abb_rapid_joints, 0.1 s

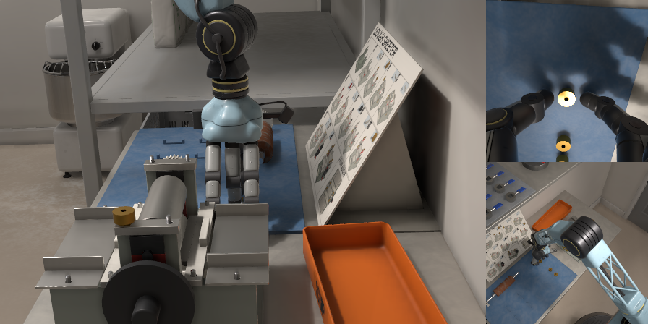R joints -9 48 -10 102 15 31 74, 732 20 33, 1 1 -100, 8 -100 -1, 35, tips 0 -30 176, 30 124 157, 0 28 178, -30 124 157. Torso joints 540. Camera 892 -1083 503, -12 93 -35, 99 12 -4
MoveAbsJ [-8.7,48.2,-9.8,101.6,15.3,31.2,74.2], vmax, fine, tool0;
g_MoveTo 34.9;
Set_thumb [0.0,-30.1,176.0];
Set_index [30.3,124.1,157.4];
Set_middle [0.0,28.1,178.0];
Set_ring [-30.3,124.2,157.1];
Set_torso [540.4];

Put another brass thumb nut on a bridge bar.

MoveAbsJ [-8.7,48.3,-9.7,101.6,15.3,31.1,74.2], vmax, fine, tool0;
g_MoveTo 30.6;
Set_thumb [0.0,-26.6,176.0];
Set_index [30.3,124.1,157.8];
Set_middle [0.0,24.6,178.0];
Set_ring [-30.3,123.6,157.3];
